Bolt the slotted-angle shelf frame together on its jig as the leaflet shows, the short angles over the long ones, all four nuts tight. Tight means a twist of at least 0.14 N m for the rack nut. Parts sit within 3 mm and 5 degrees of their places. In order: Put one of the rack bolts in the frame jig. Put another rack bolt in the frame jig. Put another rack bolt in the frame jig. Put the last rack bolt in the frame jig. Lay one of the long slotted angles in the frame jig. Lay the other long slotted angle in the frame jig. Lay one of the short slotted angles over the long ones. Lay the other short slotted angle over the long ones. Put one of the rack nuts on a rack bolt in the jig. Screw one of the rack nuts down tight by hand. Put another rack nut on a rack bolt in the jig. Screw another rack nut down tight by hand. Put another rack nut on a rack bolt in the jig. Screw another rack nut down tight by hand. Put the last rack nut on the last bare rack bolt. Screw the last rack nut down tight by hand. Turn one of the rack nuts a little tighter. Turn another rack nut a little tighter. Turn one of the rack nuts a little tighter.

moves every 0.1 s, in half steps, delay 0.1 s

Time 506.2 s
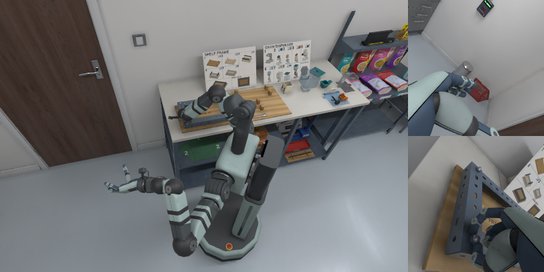C550 R483800526500600499522501598000t506536590i523551591m506537559r492535552e525703487 L417726383431505572566466567081t513510603i518411604m503411605r489410602e490748322

Rt508504497i496497498
Rt508504496i496497497
Rt507505496i496496497
Rt506505496
Rt505506497
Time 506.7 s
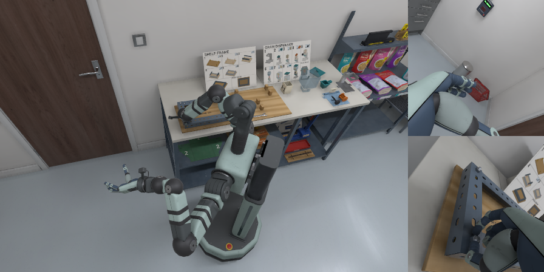C550 R483800527500600499522501598000t512533589i517554591m506537559r492535552e525703487 L417726383431505572567466567081t513510603i518411604m503411605r489410602e490748322

Rt503499500i499501500
Rt502496500i499504500
Rt501495500i499505500
Rt497496500i502503500
Rt492499500i507500500
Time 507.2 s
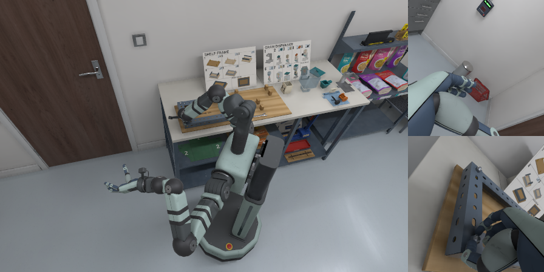C550 R483800527500600499522501598005t516530589i515558591m506537559r492535552e525703487 L417726383431505572566466567081t513510603i518411604m503411605r489410602e490748322

Rt488503500i510497500
Rt489505500i510495500
Rt495506499i505494499
Rt502507499i499493499
Rt506508498i495492498
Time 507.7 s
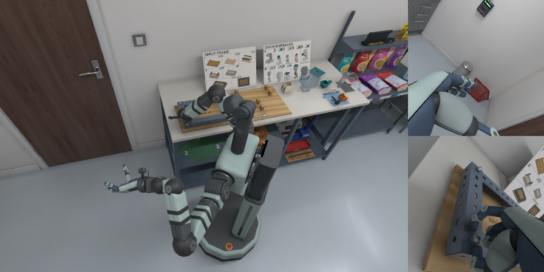C550 R483800527500600499522501598000t503533589i526553591m506537559r492535552e525703487 L417726383431505572566466567081t513510603i518411604m503411605r489410602e490748322

Rt507506499i495494498
Ri497497499
Rt506504498i497497498
Rt506504497i496497498
Rt507504497
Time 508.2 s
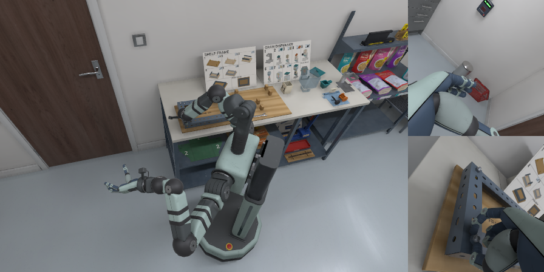C550 R483800526500600499522501598000t506535590i522551591m506537559r492535552e525703487 L417726383431505572566466567081t513510603i518411604m503411605r489410602e490748322

Rt508504497i496497498
Rt508505496i496496497
hold
Rt505505496
Rt502499500i498500500
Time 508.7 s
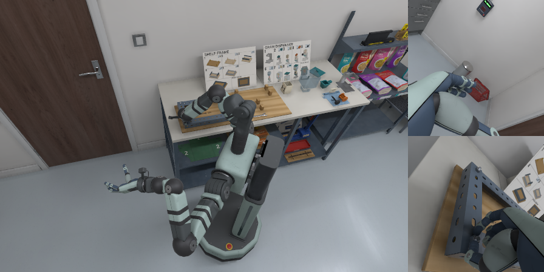C550 R483800527500600499522501598000t513533590i516554591m506537559r492535552e525703487 L417726383431505572567466567081t513510603i518411604m503411605r489410602e490748322

Rt502497500i498503500
Rt502495500i499505500
Rt499496500i501504500
Rt494498500i505502500
Rt489502500i509498500
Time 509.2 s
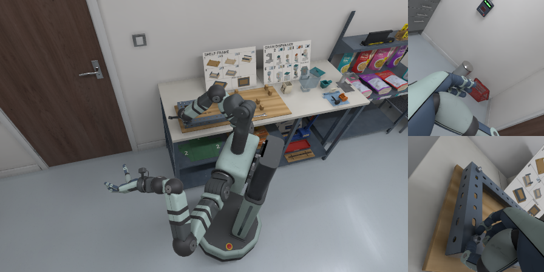C550 R483800527500600499522501598007t516529589i515558591m506537559r492535552e525703487 L417726383431505572566466567081t513510603i518411604m503411605r489410602e490748322

Rt488505500i510495500
Rt493506499i507494499
Rt499507499i501494499
Rt505507498i497493498
Rt506507498i495493498
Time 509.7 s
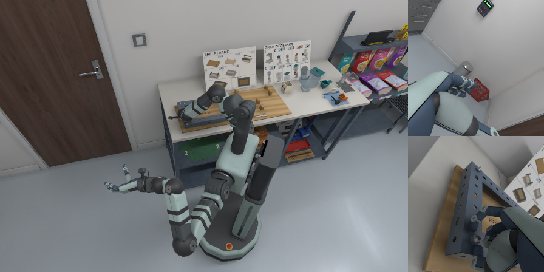C550 R483800527500600499522501598000t504535589i525552591m506537559r492535552e525703487 L417726383431505572566466567081t513510603i518411604m503411605r489410602e490748322

Rt506504499
Rt506504499i497497499
Rt507503498i497497498
Rt507504497i496497498
Rt508504497
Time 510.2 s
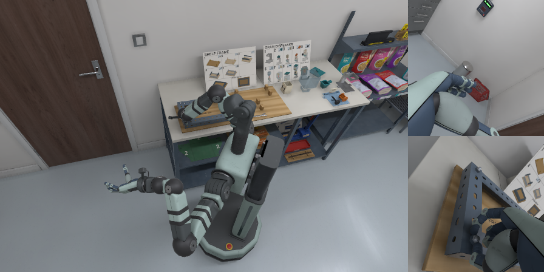C550 R483800526500600499522501598000t507535590i521552591m506537559r492535552e525703487 L417726383431505572566466567081t513510603i518411604m503411605r489410602e490748322

Rt508504496i496496497
Ri496495497
Rt506505496
Rt505506497
Rt502498500i499502500
